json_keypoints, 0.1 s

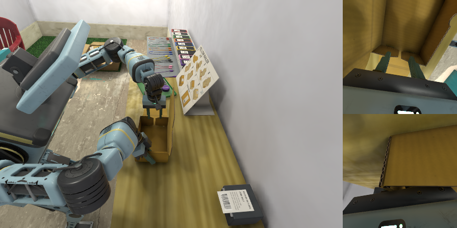R 544 -91 876, 53 -18 -83, 7 98 -17, 20. L 559 132 931, 3 -1 -100, -100 4 -3, 49. Base. Camera 533 -545 1582, 12 72 -68, 99 -9 7
{"right": {"points": [480.6, -69.6, 975.3, 542.4, -110.8, 878.9, 545.2, -71.3, 872.2]}, "left": {"points": [555.5, 132.5, 1051.2, 524.4, 133.2, 930.3, 593.6, 130.1, 932.3]}, "base": [0.0, 0.0, 0.000]}

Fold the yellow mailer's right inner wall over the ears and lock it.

{"right": {"points": [482.7, -71.9, 959.8, 544.0, -114.1, 863.6, 547.0, -75.4, 856.6]}, "left": {"points": [557.1, 133.4, 1039.3, 524.0, 134.6, 918.7, 594.6, 131.4, 920.0]}, "base": [0.0, -0.1, 0.000]}
